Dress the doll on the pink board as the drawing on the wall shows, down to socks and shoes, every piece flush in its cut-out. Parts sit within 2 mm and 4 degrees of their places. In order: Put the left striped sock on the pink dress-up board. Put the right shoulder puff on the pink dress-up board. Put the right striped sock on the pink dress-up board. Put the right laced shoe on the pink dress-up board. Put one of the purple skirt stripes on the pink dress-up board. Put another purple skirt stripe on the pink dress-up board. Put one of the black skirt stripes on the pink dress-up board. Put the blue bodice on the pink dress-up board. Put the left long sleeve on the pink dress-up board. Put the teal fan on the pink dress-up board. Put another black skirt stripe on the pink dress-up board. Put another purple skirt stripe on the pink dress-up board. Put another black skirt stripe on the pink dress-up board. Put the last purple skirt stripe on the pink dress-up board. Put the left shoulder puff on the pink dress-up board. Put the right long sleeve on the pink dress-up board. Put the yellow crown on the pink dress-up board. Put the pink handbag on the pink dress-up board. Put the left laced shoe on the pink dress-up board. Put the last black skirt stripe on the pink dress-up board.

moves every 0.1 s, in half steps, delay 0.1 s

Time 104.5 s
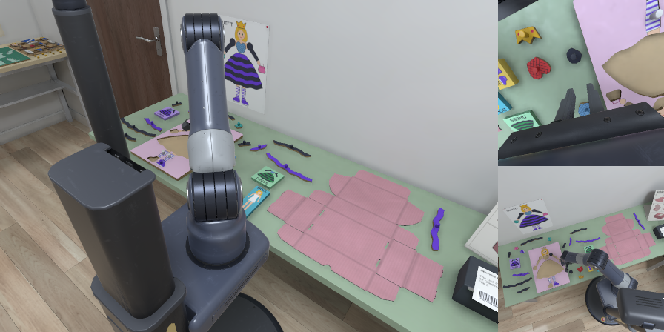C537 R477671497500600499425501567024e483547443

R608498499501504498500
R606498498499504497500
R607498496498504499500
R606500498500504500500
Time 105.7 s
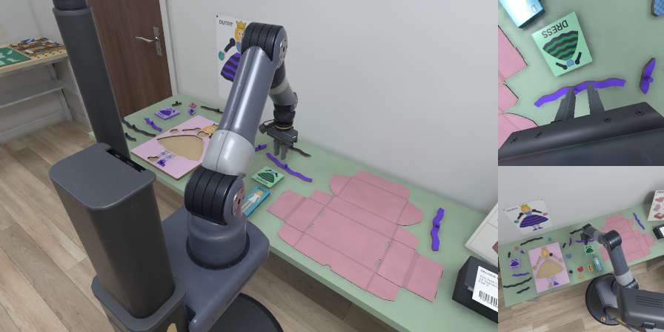C537 R542674496500600499432500573024e517554444

R518520498
hold
hold
hold
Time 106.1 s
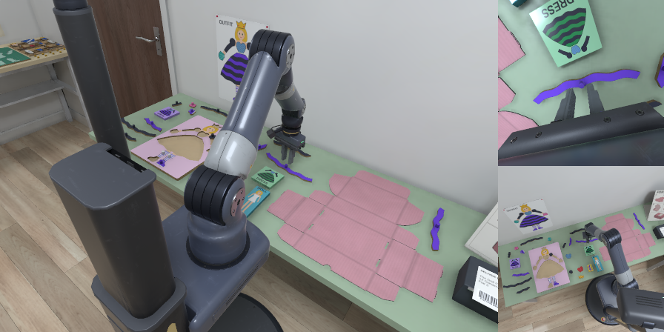C537 R545677496500600499432501573024e519556445

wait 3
R498498499500502500500
hold
R498500499500500500500
R499500497
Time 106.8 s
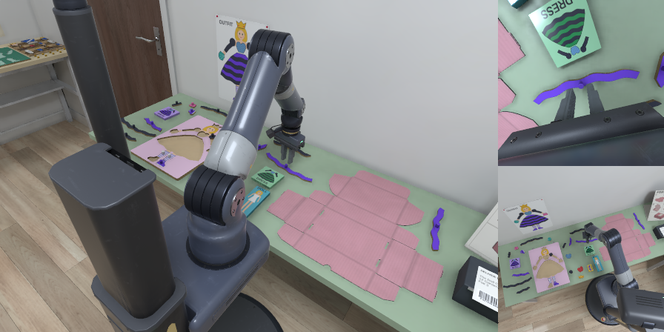C537 R545677496500600499432501574024e519556445

hold
R499504497
R498518499
R498528499499500502500
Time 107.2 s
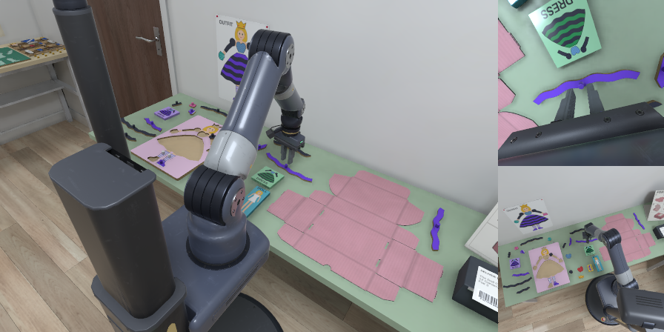C537 R545679496500600499432501573024e519557446

R501528498
R501522498
R499512497
R499506497
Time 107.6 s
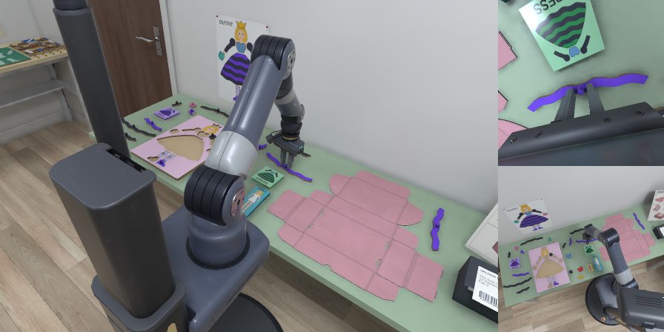C537 R545684496499600499432501573024e520561448

hold
hold
R498498499500500500476
hold
